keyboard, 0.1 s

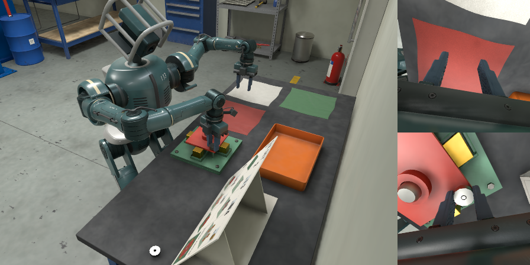R 53 736 932, -1 100 -2, 64 -1 -77, 29. L 226 707 1378, -4 100 -7, 87 0 -49, 50. Base. Camera 819, 0 58 81, 100 1 0

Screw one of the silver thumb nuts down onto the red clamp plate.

R> z39
